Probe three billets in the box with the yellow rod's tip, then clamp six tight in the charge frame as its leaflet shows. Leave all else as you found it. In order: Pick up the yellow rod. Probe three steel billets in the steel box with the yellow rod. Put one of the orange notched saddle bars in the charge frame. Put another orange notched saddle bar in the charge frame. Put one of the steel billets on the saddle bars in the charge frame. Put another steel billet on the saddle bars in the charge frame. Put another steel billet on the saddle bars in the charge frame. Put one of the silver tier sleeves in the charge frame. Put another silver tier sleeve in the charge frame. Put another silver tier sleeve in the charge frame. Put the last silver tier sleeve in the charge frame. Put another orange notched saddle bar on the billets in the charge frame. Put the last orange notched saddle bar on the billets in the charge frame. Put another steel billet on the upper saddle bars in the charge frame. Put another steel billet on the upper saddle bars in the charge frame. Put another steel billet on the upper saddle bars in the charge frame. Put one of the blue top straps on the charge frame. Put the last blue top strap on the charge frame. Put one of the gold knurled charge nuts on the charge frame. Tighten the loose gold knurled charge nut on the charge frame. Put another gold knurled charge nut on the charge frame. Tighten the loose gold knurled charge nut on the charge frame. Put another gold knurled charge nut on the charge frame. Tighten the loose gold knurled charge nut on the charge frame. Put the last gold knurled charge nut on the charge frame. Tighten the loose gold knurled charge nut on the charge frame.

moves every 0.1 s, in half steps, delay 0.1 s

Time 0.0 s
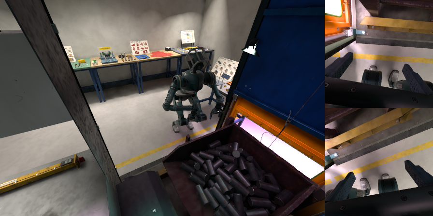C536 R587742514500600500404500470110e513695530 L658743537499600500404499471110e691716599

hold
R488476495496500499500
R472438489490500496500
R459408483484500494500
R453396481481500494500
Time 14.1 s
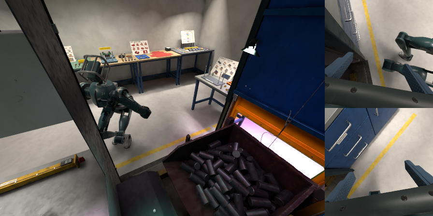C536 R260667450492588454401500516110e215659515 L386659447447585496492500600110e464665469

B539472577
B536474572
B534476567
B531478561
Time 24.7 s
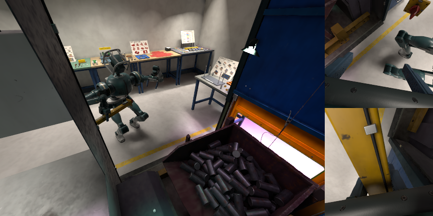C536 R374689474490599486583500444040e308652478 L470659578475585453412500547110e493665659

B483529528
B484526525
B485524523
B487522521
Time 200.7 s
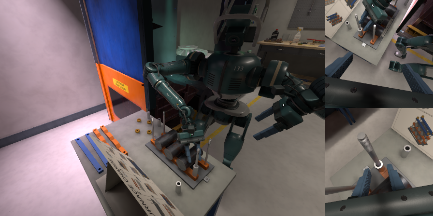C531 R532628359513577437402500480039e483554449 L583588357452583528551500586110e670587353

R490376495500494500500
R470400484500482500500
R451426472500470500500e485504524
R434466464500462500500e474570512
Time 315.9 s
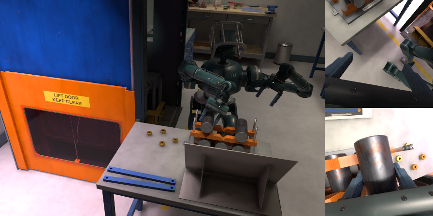C530 R559688535455588483412459523062e537640604 L651683591451585481463500593110e732682630

R504504506e498500500
R504504506e500500500
R504502506e500500500
R500514502500500500510e502500500
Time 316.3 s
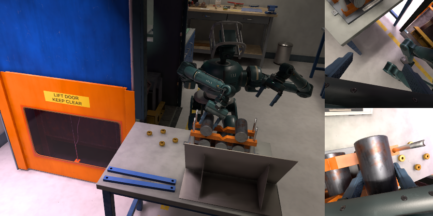C530 R559693536455588483412459523062e536642603 L651683591451585481463500593110e732682630

R498510502500500500508
hold
hold
R502506502
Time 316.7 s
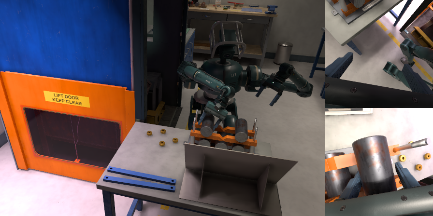C530 R559694536455588482412459523070e536641603 L651683591451585480463500593110e732682630

hold
hold
hold
hold
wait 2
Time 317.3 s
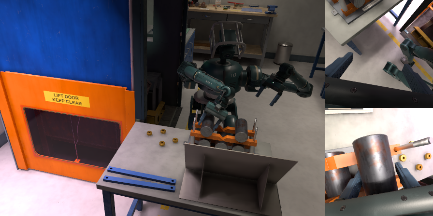C530 R559695536455588483412459523070e536642603 L651683591451585480463500593110e732682630

R500500500
hold
R500500498
hold
R500500500
R502492502
R518460506
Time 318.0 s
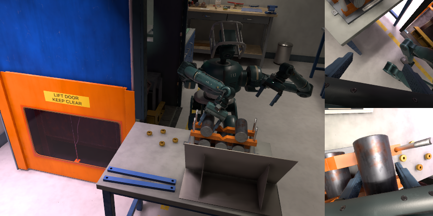C530 R559695536455588483412459523070e536642603 L651683591451585480463500593110e732682630

R532420512500502500540
R528392518498504498500
R512386528498508496500e520454528
R499412566496524486500e478448542
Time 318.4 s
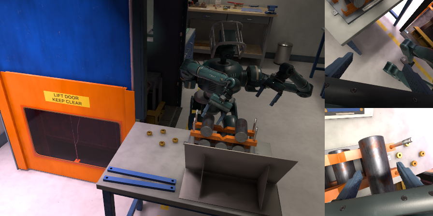C530 R564677539456588483412460525086e541634607 L651683591451585480463500593110e732682630

R495448606494542478500e433448553
R491478628492550474500e407456559
R493492634490552472500e401466565
R495502636492552470500e403478571
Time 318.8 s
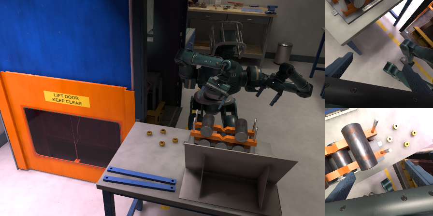C530 R563667561466593489418476552110e524625619 L651683591451585480463500593110e732682630

R493510634492552470500e409486575
R495528626494550472500e413498571
R495550614494546476500e421510563
R497568578498532482500e444518537
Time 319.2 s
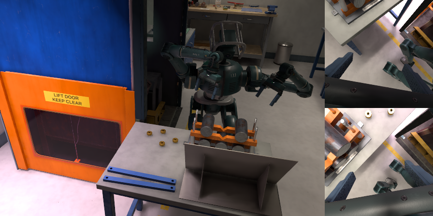C530 R561671588483598492439496579110e506624634 L651683591451585480463500593110e732682630

R500572542500516490500
R500548516502506496500
R500520506
hold
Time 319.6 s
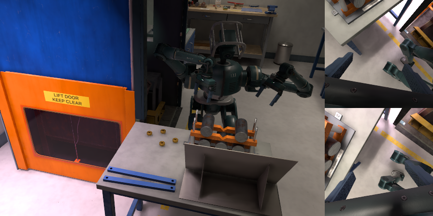C530 R561683596488599493448500586110e501626636 L651683591451585480463500593110e732682630

R500500500
hold
B500498495
B500495488
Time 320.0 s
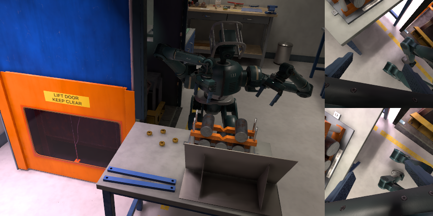C530 R560683597488599493449500586110e501627636 L651683591451585481464500593110e731682629

B500491479
B500487470
B500483462
B499480454
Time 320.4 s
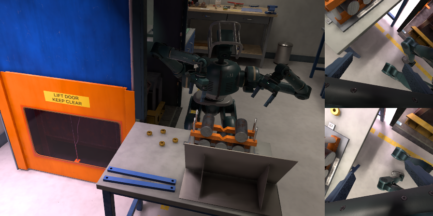C530 R549683601487599494456500590110e492627645 L638683588449585485472500596110e722682619

B499477447
B499475440
B499472434
B499470429
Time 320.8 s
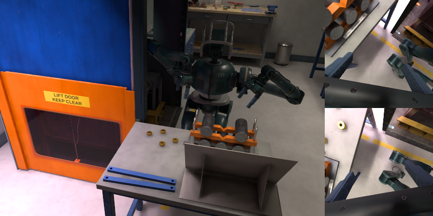C530 R525683613486599496472500596110e478627667 L612683585448585494489500599110e699682601

B498468425
B498467421
B498466419
B498464416
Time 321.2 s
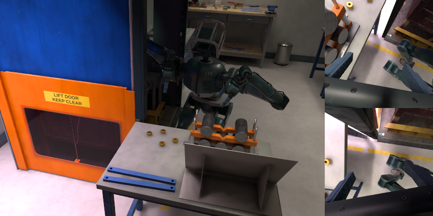C530 R499683636486599500495500600110e465627699 L576683588448585506512500599110e665682584

B498464416
B498465417
B498466418
B498466420
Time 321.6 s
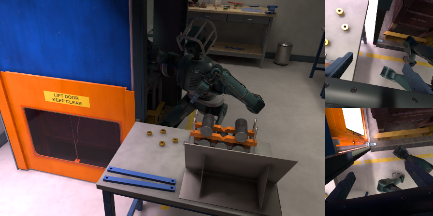C530 R476683666486599503520500598110e459627736 L540683601451585519536500593110e625682575

R500500500 B498467423
B498469428
B499471432
B499474438
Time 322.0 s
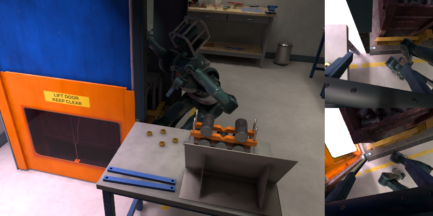C530 R464683697487599506541500591110e462627768 L511683620456585529555500583110e589682576

B499477444
B499479451
B500482458
B500486466
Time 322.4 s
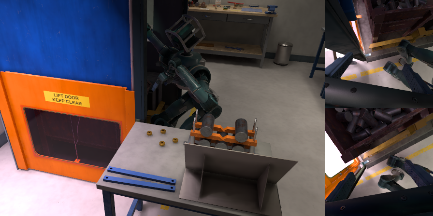C530 R459683719488599508554500584110e468627790 L494683636461585535567500574110e564682580

B500490475
B500493484
B500497493
hold
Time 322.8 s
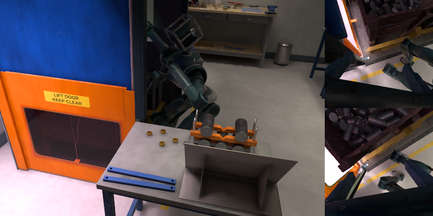C530 R458683727489599508558500581110e471627797 L489683642463585537571500570110e556682583

hold
R474516516498514498500
R448534533494530496500
R432546543494538496500
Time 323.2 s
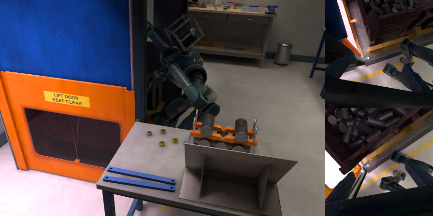C530 R453687730491599507566500575110e469630800 L489683641463585537571500570110e556682583

R428548545494540496500
R428548547494542496500
R426548547494542496500
R426546547494542496500e486546528
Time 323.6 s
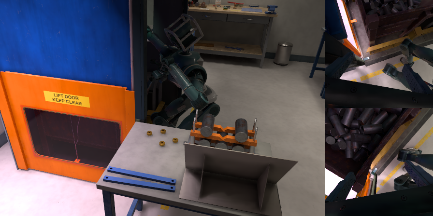C530 R439695738496600505584501554110e467636806 L489683642463585537571500570110e556682583

R430544545494540496500
R440540539494534498500
R454530530496526498500e492530512
R474514516498514500500e494520506
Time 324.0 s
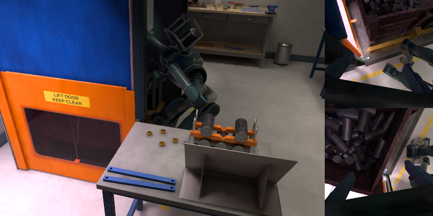C530 R425704747500600501595500530110e465645810 L489683642463585537571500570110e556682583

hold
R500500500
R502500498500500500500
R500506504498498500470
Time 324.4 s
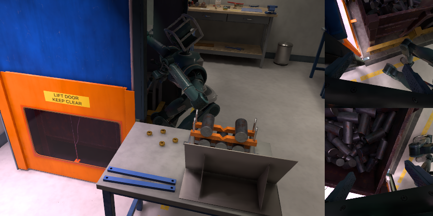C530 R423705748500600500597500526110e464647811 L489683642463585537571500570110e556682583

R502532526494482500500
R501564554488466500500e521568564
R503586576484456502500
R503594584480450502500
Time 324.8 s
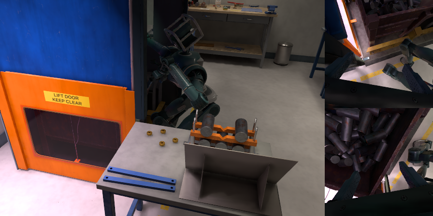C530 R423717758501600492589503545079e468659822 L489683642463585537571500570110e556682583

R505596586480448502500
R505598588482448502500
R505596588482448502500
R505596588482446502500
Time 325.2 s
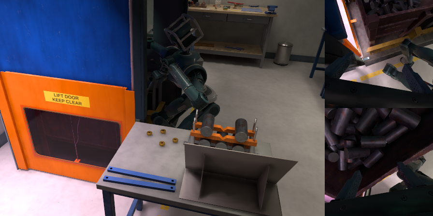C530 R424738776505598479566513574080e479673834 L489683642463585537571500570110e556682583

R507596588480446502500
R507598588480446502500
R507596588482448502500
R507596588482446502500
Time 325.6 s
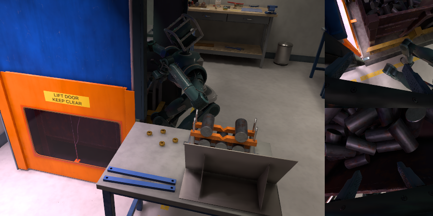C530 R425758795515594468533525591080e482678836 L489683642463585537571500570110e556682583

R507594588482446502500e464530478 Le500500502
R507592586482448502500e458544470
R507578572484456502500e458542466
R505558554490468502500
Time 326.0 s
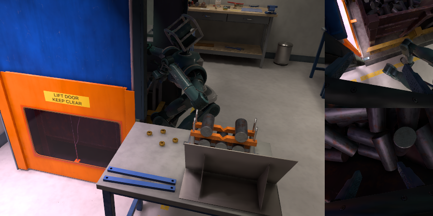C530 R426777812527589463500539592080e474686830 L489683642463585537571500570110e556682583

R504530530496482502500
R502510512
R500500502500498500500
hold
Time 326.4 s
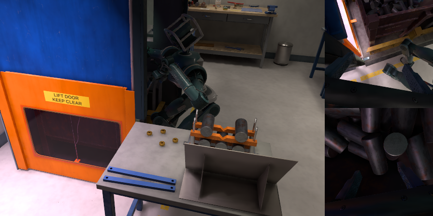C530 R427781816529588463492541591080e471689827 L489683642463585537571500570110e557682583

hold
R486498464504492504497
R473496424508484508500
R463494396510478510500
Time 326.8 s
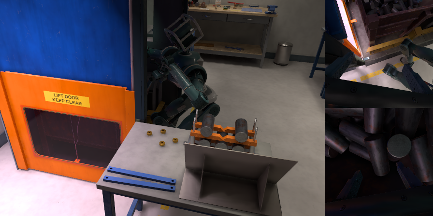C530 R424781808529590467485538591077e469688826 L489683642463585537571500570110e557682583

R461492388510476512500e460488466
R461492384510474512500e456484456
R461492384510474512500e453492448
R461494386510476512500e449494437
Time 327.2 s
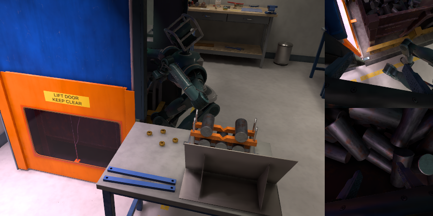C530 R416779784526594480466529589077e461685817 L489683642463585537571500570110e557682583

R461492390508478512500
R469492408508480510500
R477496432506484508500
R486498462
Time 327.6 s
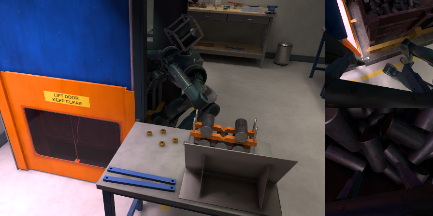C530 R410778766521597488452521585077e453685807 L489683642463585537571500570110e556682583

hold
hold
hold
R514536492510502506494
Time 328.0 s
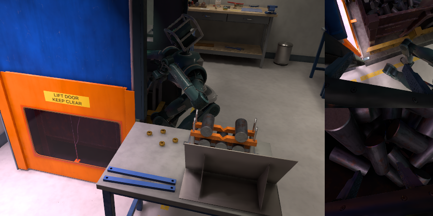C530 R409777763521597489450520584077e452685803 L489683642463585537571500570110e556682583

R524570486520504512500e494528482
R524580486518502510500e494536476
R516568492510502506500e494534476
R510552498e496522480
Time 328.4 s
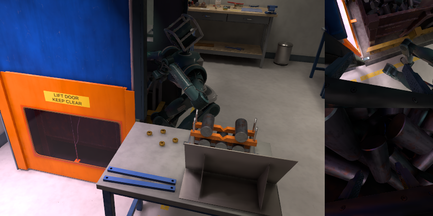C530 R413792760514599500451507587071e450691799 L489683642463585537571500570110e557682583

R506540500e500520488
R504532500
R504528500
R504526500
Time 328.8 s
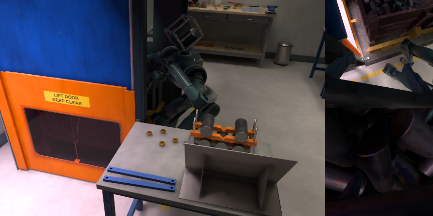C530 R414799760514599500451507587071e450695797 L489683642463585537571500570110e556682583

R504528502
R506530500
R504526500
R502516500
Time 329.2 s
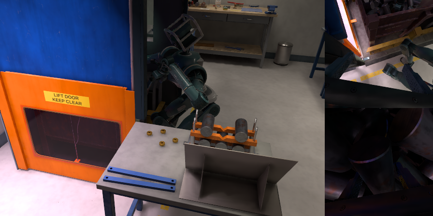C530 R415805760514599500451507587071e451700794 L489683642463585537571500570110e556682583

hold
R500506502500500502460
R502506502502500502460
R500506506502500502460
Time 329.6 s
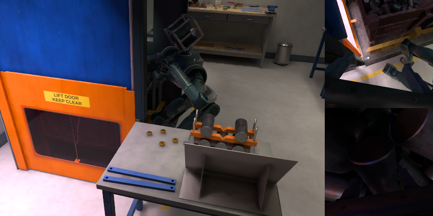C530 R415805760514599499452508587063e451700795 L489683642462585537571500570110e556682583

R502508504502498500460
R502508502504498502490
R502508502504498502490
R500508502504498502490
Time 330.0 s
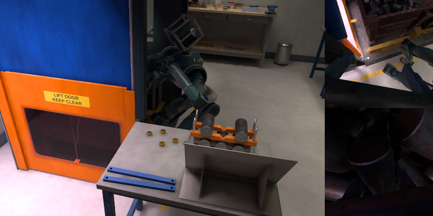C530 R415805760514599498452509587061e451700795 L489683642463585537571500570110e556682583

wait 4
R496502504
R490496506
R484488510
R478480512
R474472514504500504500
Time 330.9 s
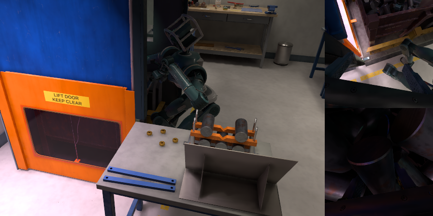C530 R415805760516599499451509587061e451700794 L489683642463585537571500570110e556682583

R468464516
R466460514
R468456510
R474452504e496468508
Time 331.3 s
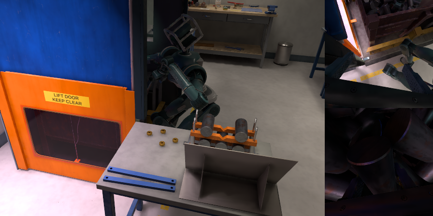C530 R412803763515599500451507587061e451699795 L489683642463585537571500570110e556682583

R480446500
R486438498
R490414496
R492416498
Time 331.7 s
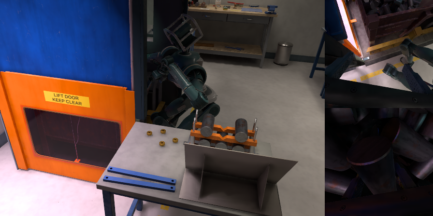C530 R409796764514599500451507587061e450695796 L489683642463585537571500570110e556682583

R492434496
R496462498
hold
hold
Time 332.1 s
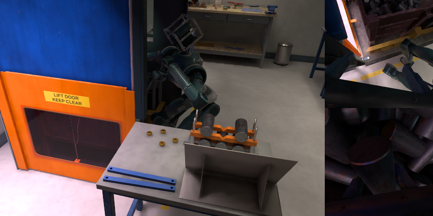C530 R409788763514599500451507587061e451690800 L489683642463585537571500570110e556682583

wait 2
R498476498
R498474498500498500500
R498470498500494500500
R496462498502488500500
R498456498502482500500
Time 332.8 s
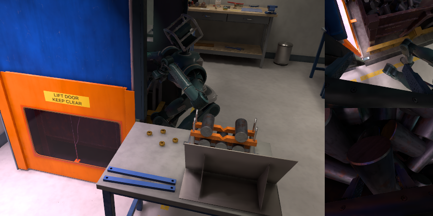C530 R409787763514599501449507585061e451689800 L489683642463585537571500570110e556682583

R496448498502476500500e498470504
R498442498502468498500e500466506
R496438496502464498500e500464504
R498436496504464498500
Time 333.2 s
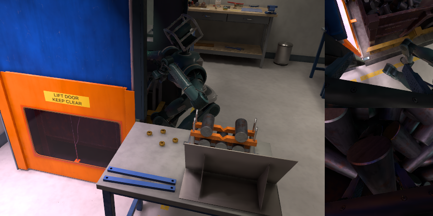C530 R409781763514599505432506573061e450685801 L489683642463585537571500570110e556682583

R498436498504464500500
R498436496504462500500
R498436496502462500500
R496434494502462500500
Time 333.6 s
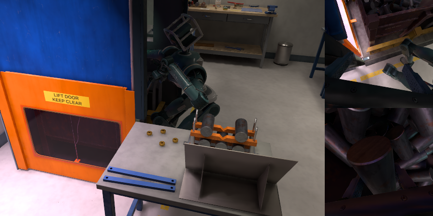C530 R410774764513599511417505555061e450681801 L489683642463585537571500570110e557681583

R498434496504464498500
R496432496504464500500
R500430494504462500500e506464508
R502426490504462500500e506460506
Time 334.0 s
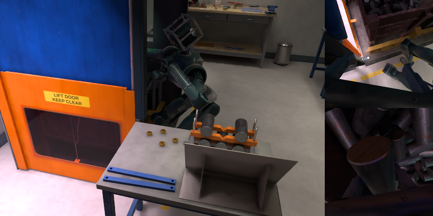C530 R410765763510598516405505530061e451677803 L489683642463585537571500570110e557681583

R504420488504462500500e504466504
R502418486502464502500e506466506
R504416486502464504500e508464508
R506416486504462502500e508464506
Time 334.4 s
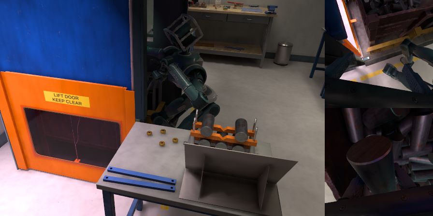C530 R411752762504598521400505498061e453669805 L489683642463585537571500570110e557682583

R506414484504462502500e508466504
R506414482504462504500e510466506
R508412480502462504500e512462506
R512412478502464504500e510464502
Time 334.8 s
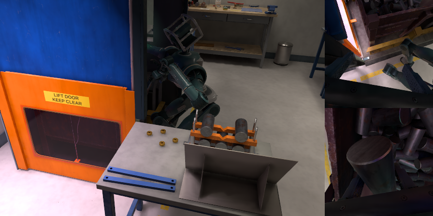C530 R413740759497597524405505470061e455664807 L489683642463585537571500570110e557682583

R514410476502464504500e512466504
R516410474502462504500e512466504
R516410472502462504500e512466502
R516412472502462506500e512466500
